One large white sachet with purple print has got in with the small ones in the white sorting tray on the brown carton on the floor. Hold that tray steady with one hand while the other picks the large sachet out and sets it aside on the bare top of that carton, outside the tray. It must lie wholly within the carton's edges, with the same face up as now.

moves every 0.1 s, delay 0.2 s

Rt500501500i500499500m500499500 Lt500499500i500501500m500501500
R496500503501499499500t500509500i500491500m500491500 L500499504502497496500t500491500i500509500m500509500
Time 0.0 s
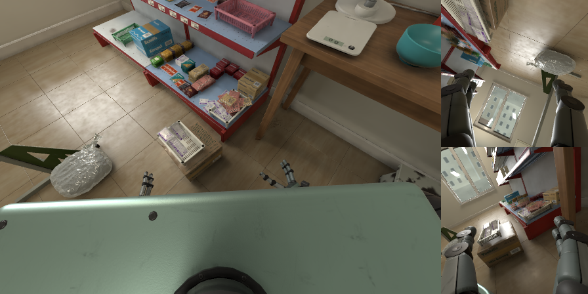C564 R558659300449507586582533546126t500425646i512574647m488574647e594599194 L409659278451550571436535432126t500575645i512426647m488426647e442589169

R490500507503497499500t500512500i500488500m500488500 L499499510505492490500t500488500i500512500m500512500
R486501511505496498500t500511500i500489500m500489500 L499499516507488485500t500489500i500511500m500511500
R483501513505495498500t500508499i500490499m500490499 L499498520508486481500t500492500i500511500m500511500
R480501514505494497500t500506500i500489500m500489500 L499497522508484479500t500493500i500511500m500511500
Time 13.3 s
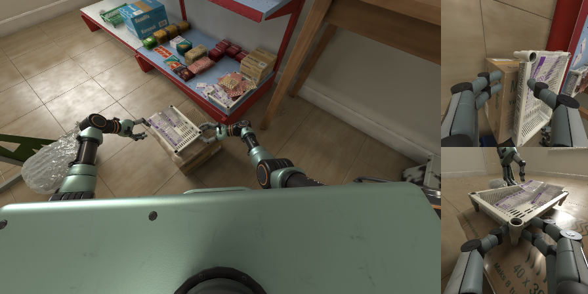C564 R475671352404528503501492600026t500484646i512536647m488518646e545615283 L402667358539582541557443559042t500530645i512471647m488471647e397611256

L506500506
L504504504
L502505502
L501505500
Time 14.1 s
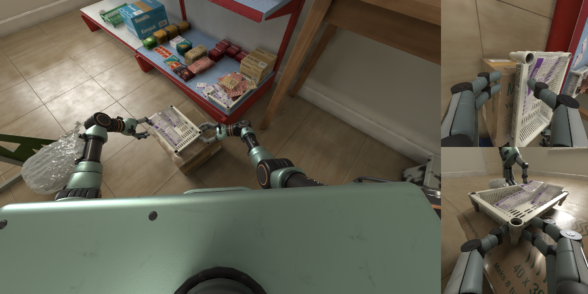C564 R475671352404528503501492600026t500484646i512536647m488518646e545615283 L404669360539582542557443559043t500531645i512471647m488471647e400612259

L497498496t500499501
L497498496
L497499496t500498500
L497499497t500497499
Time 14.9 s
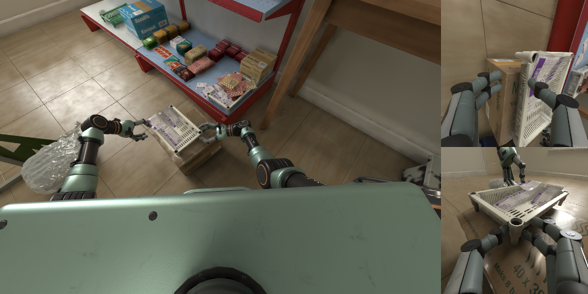C564 R475671352404528503501492600026t500484646i512536647m488518646e545615283 L401669357539582541557443559043t500531646i512471647m488471647e397612256

hold
R500499500 Lt500498500
L501498501
L501495502500499499500
L502493504t500499500
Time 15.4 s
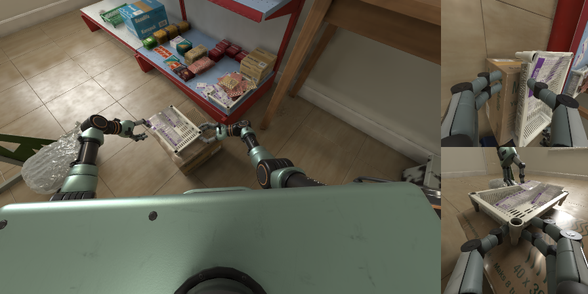C564 R475671353404528503501492600026t500484646i512536647m488518646e545615283 L401669357539582541557443559042t500530645i512471647m488471647e397612257

L505494507t500501500
L506499506t500502500
L504503504
L501505501
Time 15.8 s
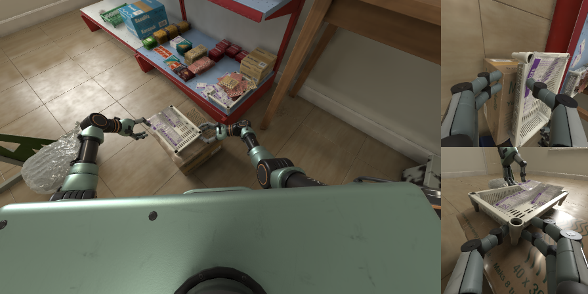C564 R475671353404528503501492600026t500484646i512536647m488518646e545615283 L403667360540582542556442560041t500529645i512471647m488471647e399612259

L500502499
L498499497
L496499495
L496499495
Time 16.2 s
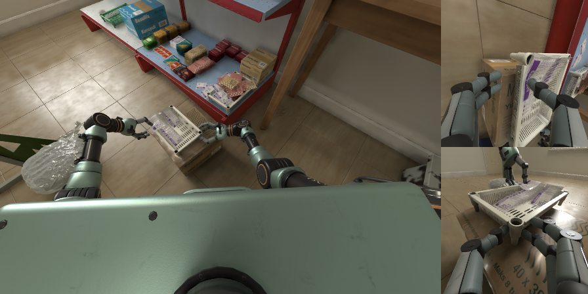C564 R475671353404528503501492600026t500484646i512536647m488518646e545615283 L403669360540582542556442560042t500531645i512471647m488471647e399612259

L497499496
L498497497
L499494499t500498500
L502493502
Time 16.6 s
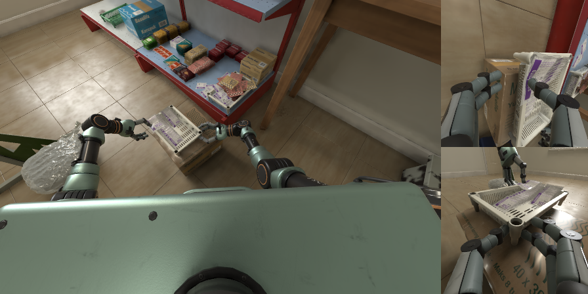C564 R475671353404528503501492600026t500484646i512536647m488518646e545615283 L402669358540582542556442560043t500531645i512471647m488471647e398612257

L506495506t500499500
L507499506
L504503503
L501504500
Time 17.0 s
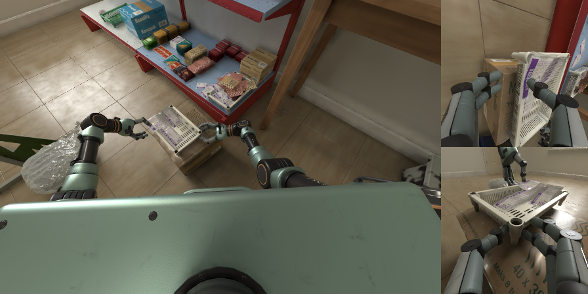C564 R475671353404528503501492600026t500484646i512536647m488518646e545615283 L403668360540582542556442560042t500530645i512471647m488471647e399612259

L499502499
L498500497
L497499496
L496499496
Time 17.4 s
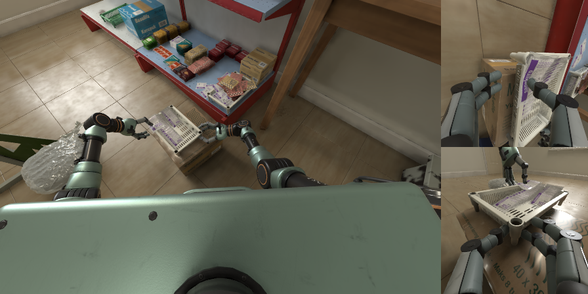C564 R475671353404528503501492600026t500484646i512536647m488518646e545615283 L403669360540582542556442560042t500530645i512471647m488471647e399612259

L496499495
L497499496t500499500
hold
hold
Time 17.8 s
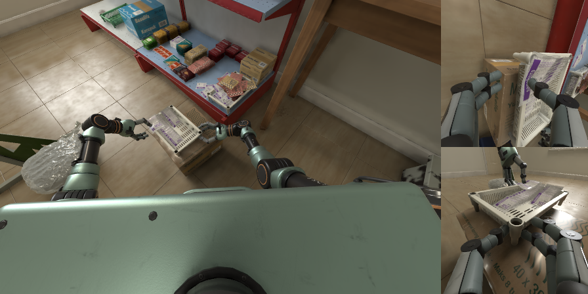C564 R475671353404528503501492600026t500484646i512536647m488518646e545615283 L402669358540582542556442560043t500531646i512471647m488471647e398612257

hold
L499499499500501501500t500498500
L498498498
L498495499
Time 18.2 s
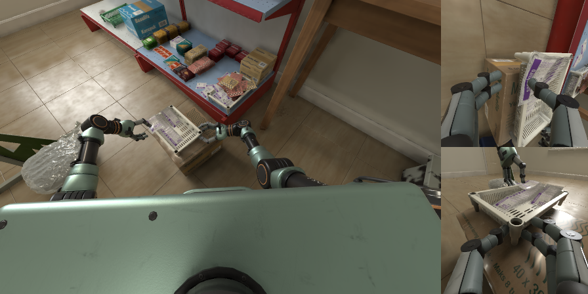C564 R475671353404528503501492600026t500484646i512536647m488518646e545615283 L401669358540582542556442560043t500531646i512471647m488471647e398611257

L500492500
L503491503
L504492505
L505496507t500501500
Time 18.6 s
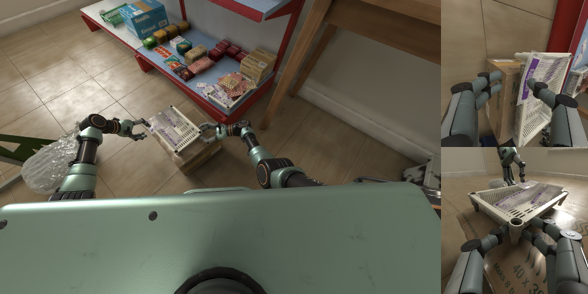C564 R475671353404528503501492600026t500484646i512536647m488518646e545615283 L401667358539582541557443559042t500530646i512471647m488471647e397611257

L505500507
L504504504
L502505501
L501505500
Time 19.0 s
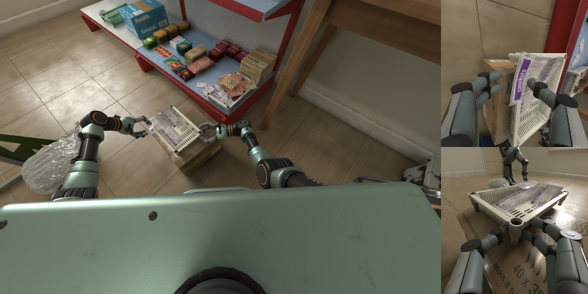C564 R475671353404528503501492600026t500484646i512536647m488518646e545615283 L403667361540582541557443559042t500530646i512471647m488471647e399612260

L500504500
L499502499
L498500497
L497499496t500499500
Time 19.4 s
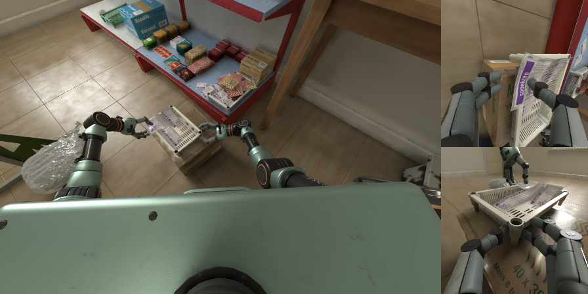C564 R475671353404528503501492600026t500484646i512536647m488518646e545615283 L403669361540582541557443559043t500531646i512471647m488471647e400612260

L497499496
L497499496t500497499
L497499496
L497499496
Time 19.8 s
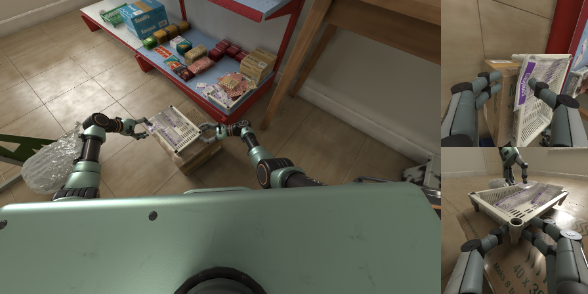C564 R475671353404528503501492600026t500484646i512536647m488518646e545615283 L402669359540582542557443559044t500532646i512471647m488471647e398612259

L497499496t500496499
hold
hold
L500499500t500496500
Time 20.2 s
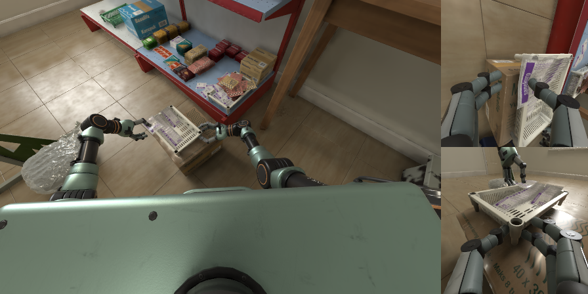C564 R475671353404528503501492600026t500484646i512536647m488518646e545615283 L400669358540582541557443559043t500531645i512471647m488471647e397611257

hold
Lt500495500i500504500m500504500
L500499500t500495500i500505500m500505500
L501498500t500499500i500505500m500505500
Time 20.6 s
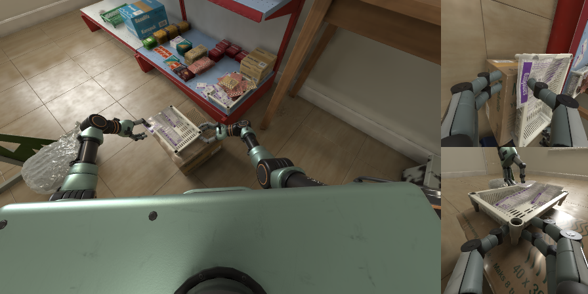C564 R475671353404528503501492600026t500484646i512536647m488518646e545615283 L400669358540582542557443559041t500530646i512471647m488471647e397611258

L502497500t500501500i500505500m500505500
L502497501t500501500i500505500m500505500
L502497502i500505500m500505500
L502496502i500505500m500505500
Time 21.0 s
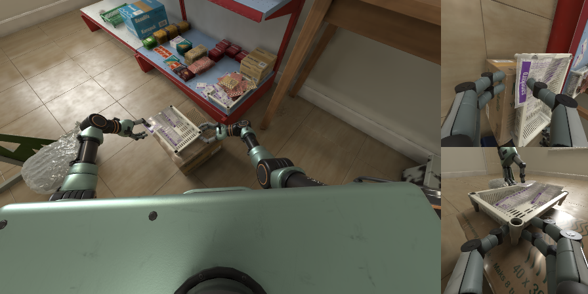C564 R475671353404528503501492600026t500484646i512536647m488518646e545615283 L401669358539582541557443559035t500530646i512478647m488478647e397611258

L503496501i500505500m500505500
L503497502i500505500m500505500
L502497502i500505500m500505500
L501497502i500505500m500505500
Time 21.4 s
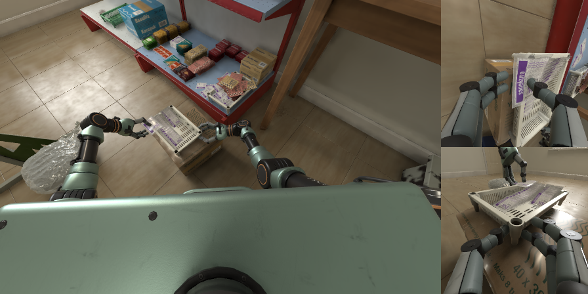C564 R475671353404528503501492600026t500484646i512536647m488518646e545615283 L402668359540582541557443559029t500530646i512483647m488483647e398611258

L502497501i500505500m500505500
L502497501i500505500m500505500
L502496501i500505500m500505500
L502496502i500505500m500505500
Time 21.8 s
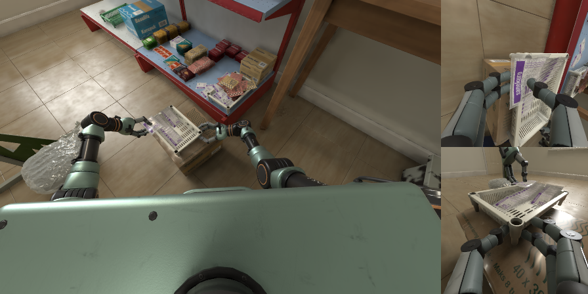C564 R475671353404528503501492600026t500484646i512536647m488518646e545615283 L403667360540582541557443559024t500530646i512489647m488489647e398611259

L502497502i500505500m500505500
L502497502i500505500m500505500
Li500506500m500506500
Lt500499500i500503500m500503500
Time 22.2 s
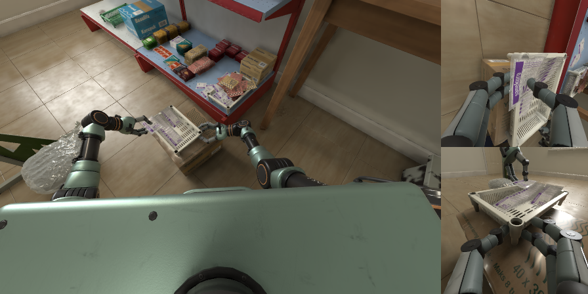C564 R475671353404528503501492600026t500484646i512536647m488518646e545615283 L403666361539582541557443559018t500530646i512494647m488494647e399612259

Lt500494499i500503498m500503498
Lt500496500i500503500m500503500
Lt500495500i500502500m500502500
Lt500495500
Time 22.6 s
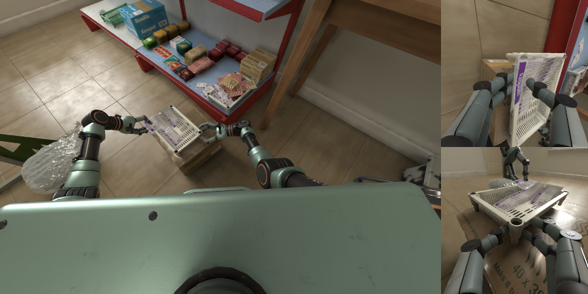C564 R475671353404528503501492600026t500484646i512536647m488518646e545615283 L403666361540582541557443559010t500526645i512499646m488499646e399612260

Lt500495500
Lt500495500
Lt500495500
Lt500495500
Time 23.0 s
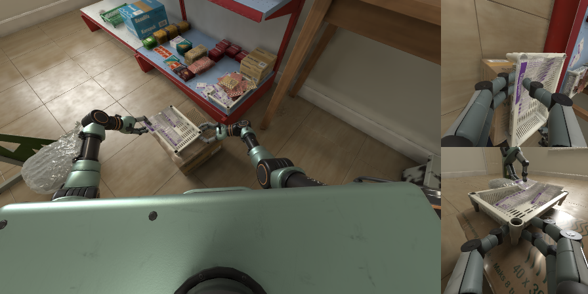C564 R475671353404528503501492600026t500484646i512536647m488518646e545615283 L403666361540582541557443559004t500521645i512500647m488499647e399612260

Lt500495500
Lt500495500
Lt500494500
Lt500494500
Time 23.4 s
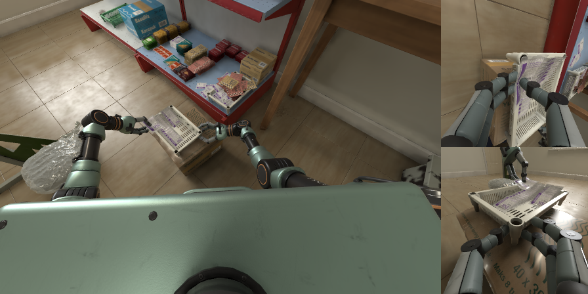C564 R475671353404528503501492600026t500484646i512536647m488518646e545615283 L403666361540582541557443559000t500516646i512500647m488499647e399612260

Lt500493499
Lt500492499
Lt500492497i500505498m500505498
L500495499t500487494i500509496m500510495
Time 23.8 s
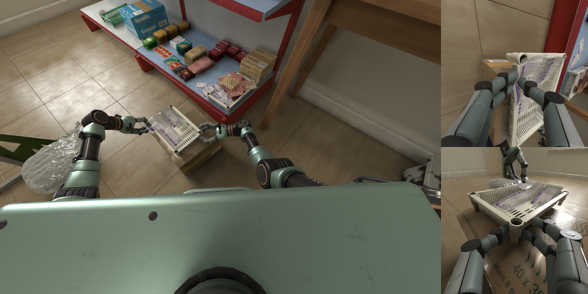C564 R475671353404528503501492600026t500484646i512536647m488518646e545615283 L403666361540582541557443559000t500513647i512498647m488498648e399612260

L499491499t500482491i500513494m500514493
L499486498i500513493
L499482498
L500478499
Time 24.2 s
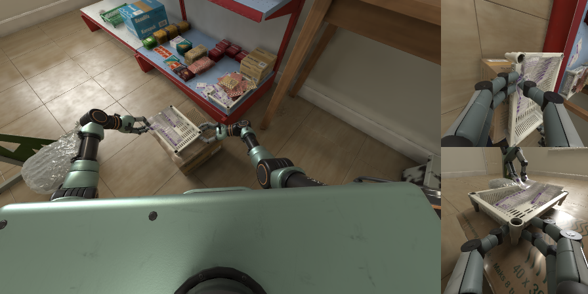C564 R475671353404528503501492600026t500484646i512536647m488518646e545615283 L403663360539582541557443559000t500512646i512499647m488498647e397611259

L501475500
L504471501
L509470503m500514493
L512475504
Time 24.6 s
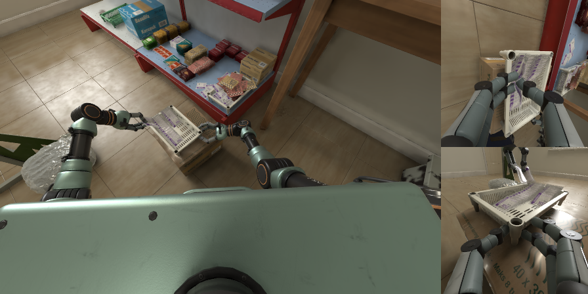C564 R475671353404528503501492600026t500484646i512536647m488518646e545615283 L404653361539582541557443559000t500511646i512498647m488497648e394609258

L512481504
L508489503
hold
Li500514493
